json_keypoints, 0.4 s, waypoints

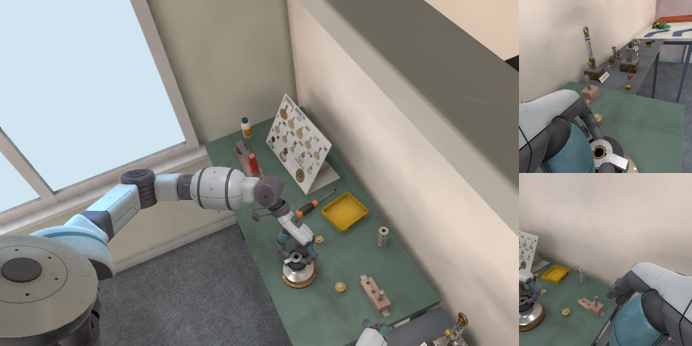R 595 -194 316, -12 45 -88, 97 26 0, 119, tips 21 -14 152, 30 130 154, 6 130 155. L 620 182 96, -30 -26 -92, -67 74 1, 20, tips 24 -30 133, 25 -85 135, 9 -56 79. Camera 399 -511 1438, 15 62 -77, 90 -40 -15
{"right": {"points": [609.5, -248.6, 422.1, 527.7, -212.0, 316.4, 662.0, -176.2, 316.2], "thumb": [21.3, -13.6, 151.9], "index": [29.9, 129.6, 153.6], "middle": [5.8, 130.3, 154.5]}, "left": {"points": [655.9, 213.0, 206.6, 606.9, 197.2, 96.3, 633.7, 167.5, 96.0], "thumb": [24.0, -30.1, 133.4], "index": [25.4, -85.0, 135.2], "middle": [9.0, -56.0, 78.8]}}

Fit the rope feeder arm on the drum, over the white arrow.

{"right": {"points": [609.5, -248.5, 422.2, 527.7, -211.9, 316.4, 662.0, -176.1, 316.2], "thumb": [21.2, -13.5, 151.9]}, "left": {"points": [655.8, 213.1, 206.6, 606.3, 197.8, 96.4, 634.1, 167.1, 96.0], "thumb": [23.5, -29.6, 133.4], "index": [25.3, -86.1, 135.2], "middle": [9.0, -56.1, 78.8]}}
